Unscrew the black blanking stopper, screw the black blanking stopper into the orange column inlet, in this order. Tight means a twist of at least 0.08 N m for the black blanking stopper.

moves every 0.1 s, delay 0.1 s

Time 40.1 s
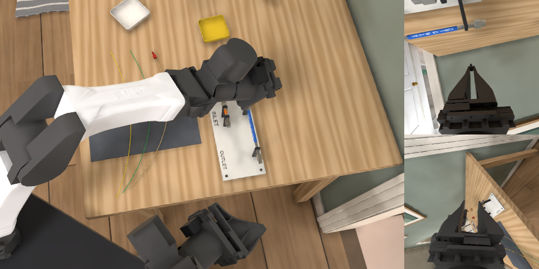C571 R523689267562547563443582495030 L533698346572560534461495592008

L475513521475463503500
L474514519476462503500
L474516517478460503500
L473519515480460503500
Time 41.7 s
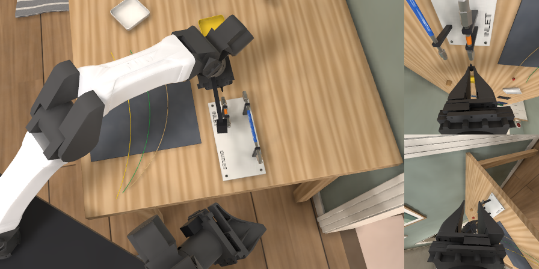C571 R523689267562547563443582495030 L510715355509590543403518484008

hold
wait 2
L501495499
L501494498
L501495498
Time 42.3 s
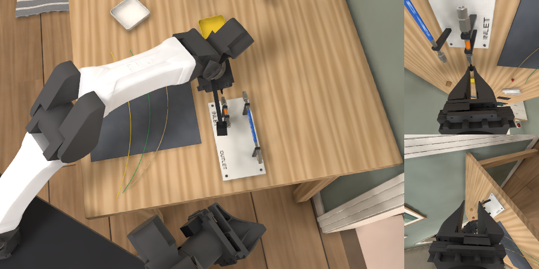C571 R523689267562547563443582495030 L510715354509590543403518484008

L501495498
L501496498
hold
hold
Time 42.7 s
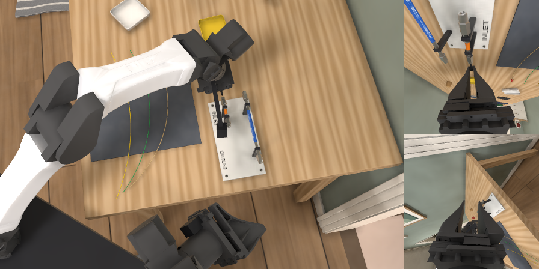C571 R523689267562547563443582495030 L510715353509590543403517484008

L502496500
hold
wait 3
L501496500
L501496499
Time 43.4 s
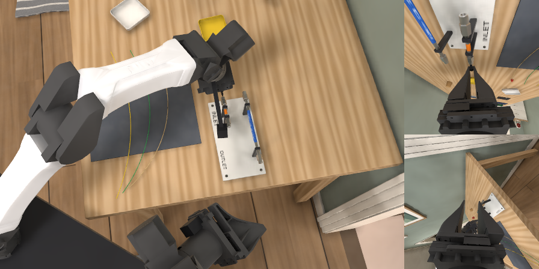C571 R523689267562547563443582495030 L510715353509590543403518484008

L501496498
L502496497
L502496496
L502496496
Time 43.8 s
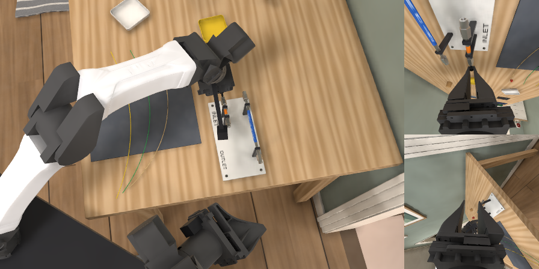C571 R523689267562547563443582495030 L510715351509590543403517484008

L501496496
hold
L502495499
L501495500
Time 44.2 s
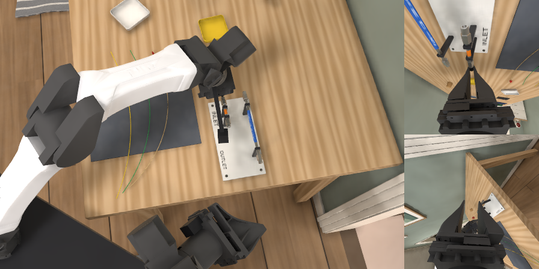C571 R523689267562547563443582495030 L510715350509590543403517484008

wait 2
L502496499502499494500
L502497498502499487500
L504499497503500479500
L504499497503501473500
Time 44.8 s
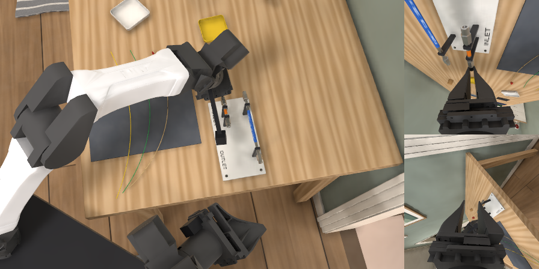C571 R523689267562547563443582495030 L510715351521586546407532484008

L505499497504500470500
L505499497504500469500
L504502497504501469500
L503505496504501470500
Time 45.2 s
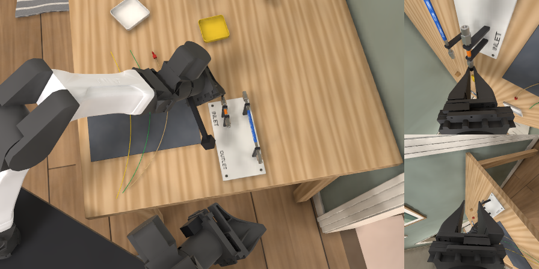C571 R523689267562547563443582495030 L511716351553567552428568486008

R500500499 L503504496504501471500
L503503496504501471500
L503503496504501470500
L503502496504501470500
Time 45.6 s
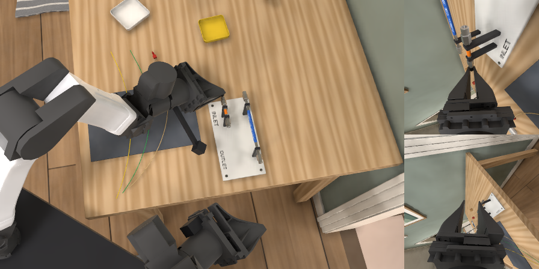C571 R523689267562547563443582495030 L512716351574537556460591492008

L503501496503501475500
L502501497503501481500
L501502500501502489500
L500503503
